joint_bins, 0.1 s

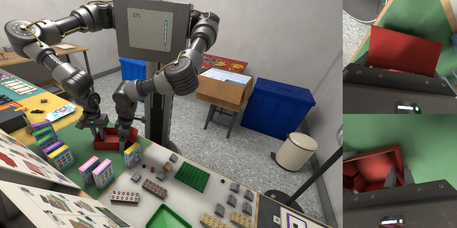R joints 80 21 -120 102 -56 -14 -26, 439 -156 38, -1 5 -100, 25 -97 -5, 20. L joints 73 -4 -115 87 -57 -18 103, 412 -43 13, 4 -13 -99, 97 26 0, 108. Torso joints 814. Base. Camera 935 256 592, -81 -11 -57, -20 98 8

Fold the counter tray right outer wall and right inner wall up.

129 119 126 125 117 128 138 47 128 128 128 128 128 128 128 239 128 128 128 128
